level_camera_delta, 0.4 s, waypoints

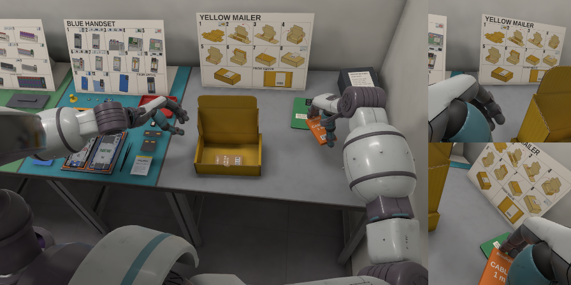R 260 874 699, 1 100 0, -28 0 96, 105, tips 20 -6 154, 29 120 156, 6 119 154. L -197 854 733, 63 77 -8, -12 0 -99, 36, tips 22 -30 153, 30 -86 155, 6 -86 155. Base. Camera 986, -8 79 60, 99 10 0

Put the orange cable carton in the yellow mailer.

R431497437498464501486t501514502i500495501m500491500 L500500500500500500501t500500500i500499500m500501500
